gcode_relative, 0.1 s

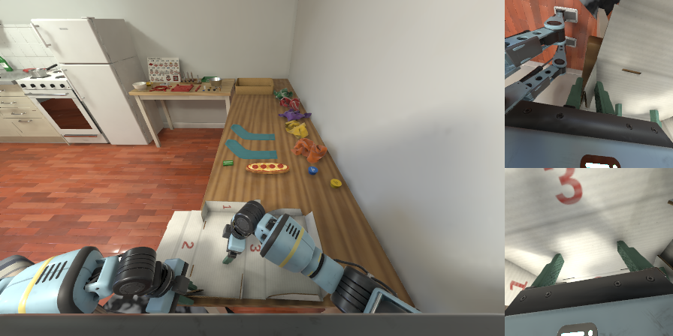R 393 86 18, 2 38 -92, -100 4 0, 100. L 240 179 37, -1 -33 -94, 100 -4 1, 23. Base. Head 0 41. Camera 113 -1 638, 75 0 -66, 0 -100 0

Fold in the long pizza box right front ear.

T1 G91 G1 X0.0 Y0.0 Z0.0 A0.0 B0.0 C0.0 S100.0
T2 G91 G1 X0.2 Y-0.8 Z1.0 A0.0 B0.0 C0.0 S10.0
